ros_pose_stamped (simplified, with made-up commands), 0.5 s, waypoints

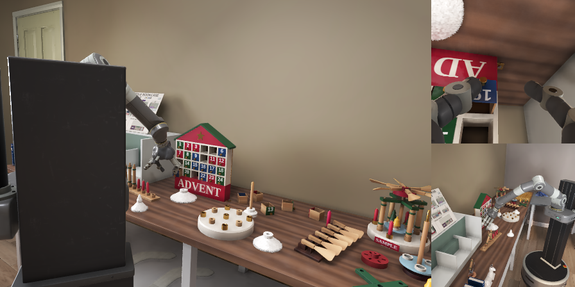R 695 -371 122, 40 -29 -87, 68 73 6, 53, tips 0 -39 176, 30 122 159, 0 37 178, -30 123 159. Base. Camera -724 -55 517, 91 -37 -16, -37 -93 5
pose: {position: {x: 0.6949, y: -0.3712, z: 0.1225}, orientation: {x: 0.359, y: 0.898, z: -0.064, w: 0.248}}
gripper: {position: 0.0529}
thumb: {thumb_x: 0.0000, thumb_y: -0.0392, thumb_z: 0.1757}
index: {index_x: 0.0303, index_y: 0.1222, index_z: 0.1593}
middle: {middle_x: 0.0000, middle_y: 0.0370, middle_z: 0.1781}
ring: {ring_x: -0.0303, ring_y: 0.1230, ring_z: 0.1586}
base: {forward: 0.0000, left: 0.0000, turn_left: 0.000}

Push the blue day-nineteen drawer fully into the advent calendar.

pose: {position: {x: 0.7208, y: -0.3960, z: 0.1250}, orientation: {x: 0.350, y: 0.901, z: -0.058, w: 0.250}}
gripper: {position: 0.0530}
thumb: {thumb_x: 0.0000, thumb_y: -0.0400, thumb_z: 0.1758}
index: {index_x: 0.0303, index_y: 0.1252, index_z: 0.1573}
middle: {middle_x: 0.0000, middle_y: 0.0368, middle_z: 0.1781}
ring: {ring_x: -0.0303, ring_y: 0.1258, ring_z: 0.1558}
base: {forward: -0.0003, left: 0.0000, turn_left: 0.000}
